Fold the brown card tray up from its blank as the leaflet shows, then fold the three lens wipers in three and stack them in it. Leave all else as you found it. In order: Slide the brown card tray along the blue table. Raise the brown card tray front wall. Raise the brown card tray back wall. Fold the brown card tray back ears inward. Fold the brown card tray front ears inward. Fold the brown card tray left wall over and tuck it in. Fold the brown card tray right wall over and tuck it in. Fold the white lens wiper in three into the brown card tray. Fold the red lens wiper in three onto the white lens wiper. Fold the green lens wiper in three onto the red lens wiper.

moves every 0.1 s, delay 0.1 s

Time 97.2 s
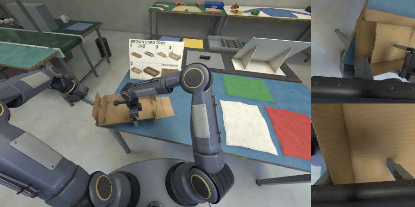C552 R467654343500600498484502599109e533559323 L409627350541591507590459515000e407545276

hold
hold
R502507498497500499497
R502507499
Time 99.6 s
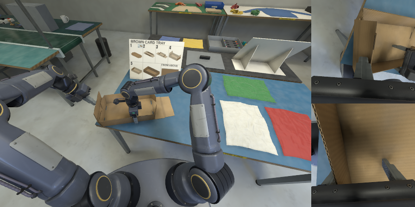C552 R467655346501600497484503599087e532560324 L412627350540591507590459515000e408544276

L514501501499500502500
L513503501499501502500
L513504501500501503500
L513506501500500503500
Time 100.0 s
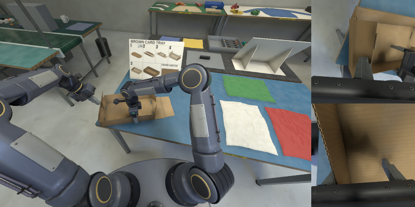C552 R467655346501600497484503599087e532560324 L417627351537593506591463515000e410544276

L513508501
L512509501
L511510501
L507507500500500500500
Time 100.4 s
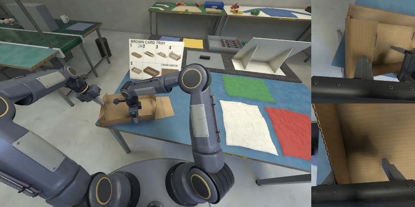C552 R467655346501600497484503599087e532561324 L421630352534594506593465515000e411543277

hold
hold
L498502499500500500514
L495503498500500500528
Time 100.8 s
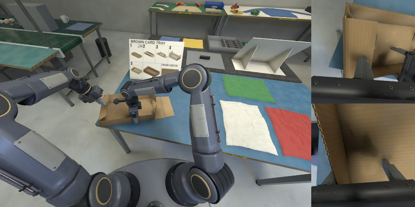C552 R467655346501600497484503599087e532560324 L423632352534594506593466515000e411543278

L493505498
L493505498499500500537
L494504498
L494504499500500500522
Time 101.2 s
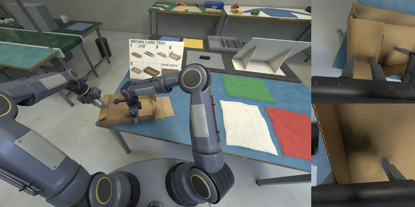C552 R467655346501600497484503599087e532561324 L419634351534594506593466516041e411544278

L494505499
L496504499
L496505499
L498505499
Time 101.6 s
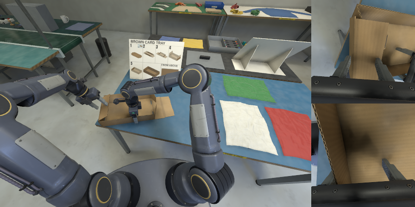C552 R467655346501600497484503599087e532561324 L417635351534594506592465515056e409545279

L501507499
L502509500
L502510500500500502500
L502510500500500503496
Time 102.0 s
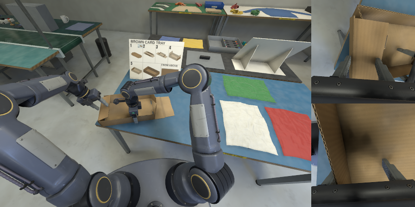C552 R467655346501600497484503599087e532561324 L418637351535594506592465515057e409545280

L501510499499500503500
L500511499499500503494
L499510499499500505500
L499509499499500505500
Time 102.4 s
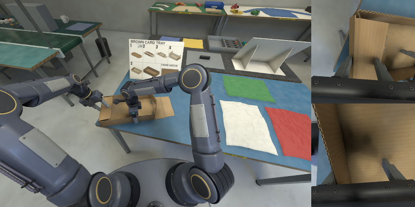C552 R467655346501600497484503599087e532561324 L419640351532595506593468515052e410546281

L499506499499500504500
hold
L498504499
hold
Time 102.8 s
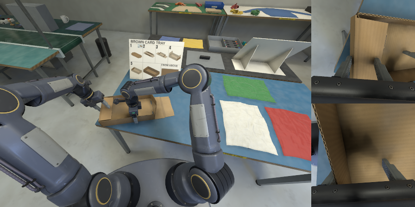C552 R467655346501600497484503599087e532561324 L419641351528596505594471515052e411546282

hold
hold
L498504499500500502497
L498506499499500504497
L498507499499500506500
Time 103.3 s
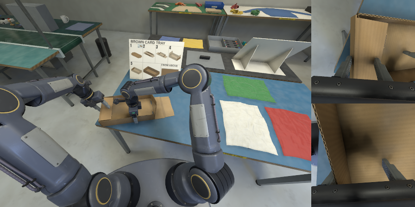C552 R467655346501600497484503599087e532561324 L419642351528596505595471515052e411546282

L498507499499500506500
L498506499499500506496
L498507499499500506500
L498509499499500506494
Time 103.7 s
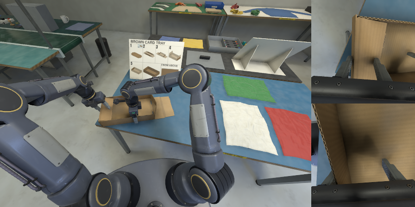C552 R467655346501600497484503599087e532561325 L419643351522597504596478516049e412545283

L500500500500500499500
hold
hold
hold
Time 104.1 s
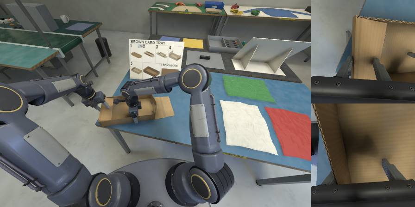C552 R467654346501600497484503599087e532561324 L419643351522597504596477516047e412545283

hold
hold
R502507496497499500509 L501501500500500501507
R502506494497499500518
R503505492
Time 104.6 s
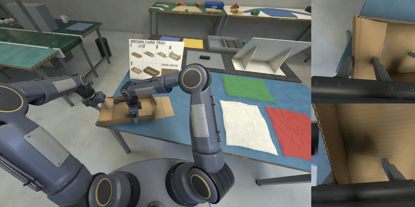C552 R467655346501600497484503599088e532560324 L419643351521598504596478516047e413545283

R503503491497500499500
R503502492
R502499498
R502491498
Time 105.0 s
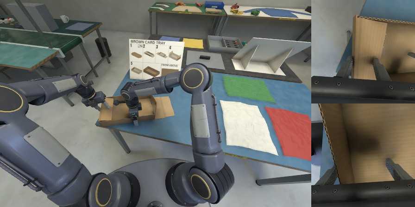C552 R467654344501600497484503599105e533559323 L419643351521598504596478516047e413545282

R501482499499500500500
R501470500
R501463501501499501500
R501466501
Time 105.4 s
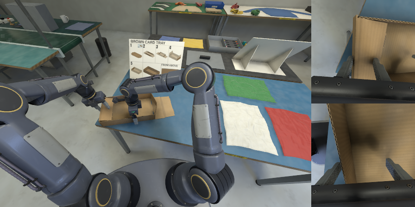C552 R468648343501600496484505599105e535557321 L419643351521598504596478516046e413545282

R501473501502500500497 L500501499500500500500
R500483505502500500497
R499490510502500500500
R497495520
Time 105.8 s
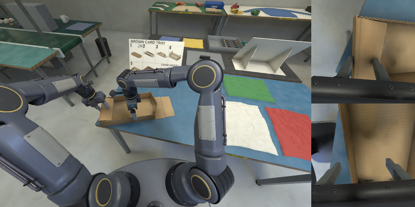C552 R468636345500600498483502598105e537553318 L419643351522598504596478516046e413545282

R496497530502500500500
R495498537
R494499539502500501500
R494501539502500501500
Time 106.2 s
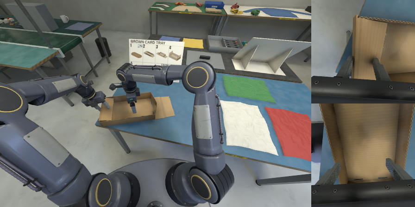C552 R466635356500600499483501598105e533557321 L419643351522598504596478516046e413545282

R495504536503500501494
R496509526
R498514517
R500521508
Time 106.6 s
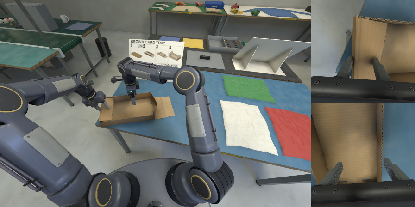C552 R463636370499600502483498598096e528564326 L419643351522598504596478516046e413545282

R501525502501500500500
R501527498
R500527498
R501523498e500511507
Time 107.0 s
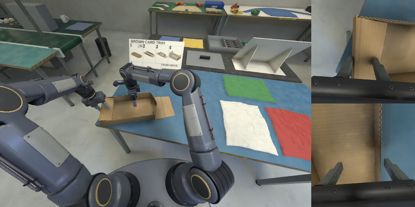C552 R463646372500600503483497598096e526568328 L419643351522598504596478516046e413545282

R501517499
R501509499
hold
hold
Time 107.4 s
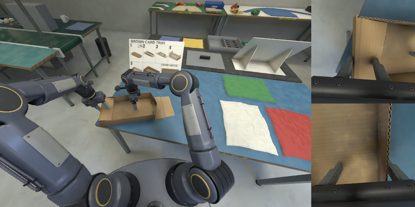C552 R463654372499600503483497598096e526571330 L419643351522598504596478516046e413545282

hold
R500500500
R500503500
R501506499
R501508499
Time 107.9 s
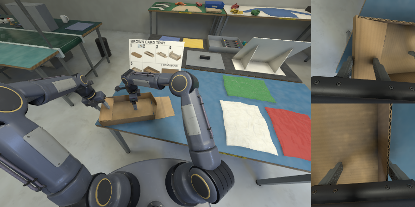C552 R463654372499600503483497598096e526572330 L419643351522598504596478516046e413545282

R501509499
hold
hold
hold
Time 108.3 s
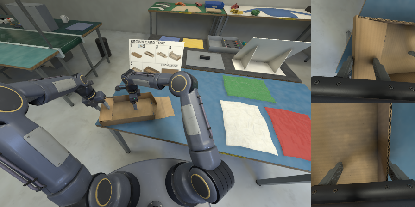C552 R463655372499600501483499598096e526573331 L419643351521598504596478516046e413545282

R501507499
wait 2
R501507499502500500496
R501508498
R502508497502500500492
R502508496
hold
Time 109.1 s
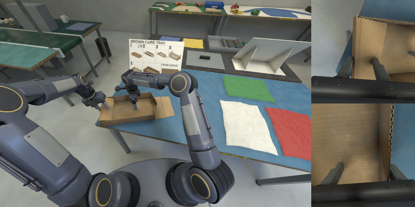C552 R463655372500600500483500598088e526573331 L419643351521598504596478516046e413545282

hold
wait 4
L500498499500500498510
L500495498501500496505
L501493498
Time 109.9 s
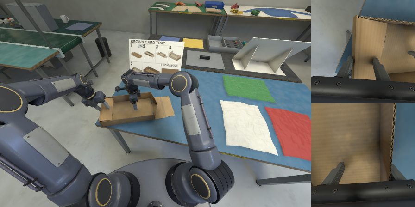C552 R463655371500600500483499598088e526572331 L419642351523597504596476516046e413545282

L501493499500500499500
hold
L501498500
hold
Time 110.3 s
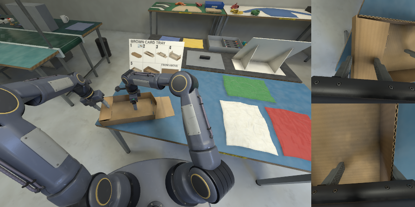C552 R463655371500600500483500598088e526572331 L419640351525597504595474516051e412545281

hold
hold
L501501499
L501504499500500501500
L501506499500500503500
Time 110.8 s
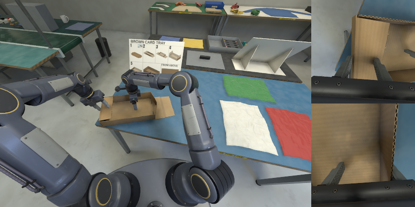C552 R463655371500600500483500598088e526572331 L419640351525597504595474516051e412545281

L501506499499500504497
L500506499499500504500
L500506499499500504500
L500507499500500505493
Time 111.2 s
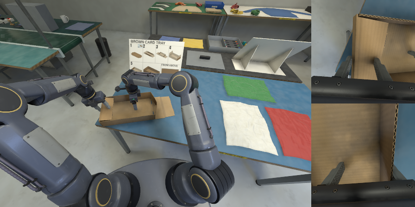C552 R463655371500600500483499598088e526572331 L419643351521598504596479516051e413545282

L499507499499500506500
L499506499499500506495
L499507499499500506500
L499508499499500506493
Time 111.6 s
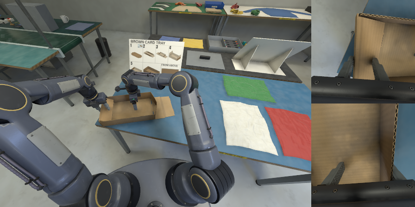C552 R463655372500600500483499598088e526572331 L419645351514599503598486516042e415545283

L498508499499500506496
L499507499499500505495
L498507499499500504500
L498506499499500505493
